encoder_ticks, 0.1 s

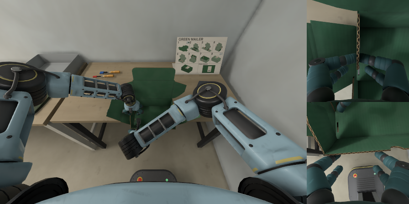R joints 82 -6 -116 108 -131 88 38, 336 69 41, 50 -4 -87, -8 -100 0, 69, tips 18 -43 129, 19 42 129, -19 42 129, -19 -43 129. L joints 99 28 -127 97 -96 53 -19, 488 122 35, 15 -1 -99, -1 -100 0, 0, tips 19 6 108, 19 -6 107, -19 -28 120, -19 23 120. Torso joints 710. Base. Head 0 52. Camera 128 1 603, 61 0 -79, 0 -100 0
2976,1982,733,3274,555,3044,2482,69,18,-43,129,19,42,129,-19,42,129,-19,-43,129,3172,2364,603,3157,961,2651,1829,0,19,6,108,19,-6,107,-19,-28,120,-19,23,120,710,0,0,2048,2047,2639

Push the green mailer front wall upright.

3001,2005,758,3266,576,3032,2442,69,19,-43,129,19,43,129,-19,42,129,-19,-43,129,3166,2362,604,3149,968,2651,1822,0,19,-4,100,19,11,90,-19,-28,120,-19,23,120,709,0,0,2048,2047,2639
